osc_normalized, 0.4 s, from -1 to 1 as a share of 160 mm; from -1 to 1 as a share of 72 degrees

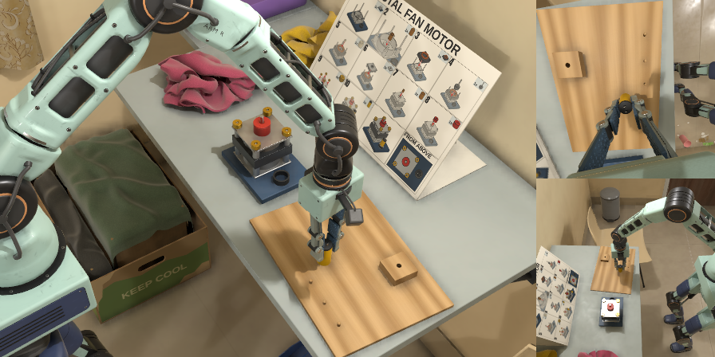R 506 -171 55, 0 0 -100, -100 -3 0, 25. Base. Camera -60 -761 1092, 41 55 -73, 80 -59 0

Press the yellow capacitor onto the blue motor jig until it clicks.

[0.002, 0.014, 0.068, 0.000, 0.000, 0.000, 1.00, 0.000, 0.000, 0.000]
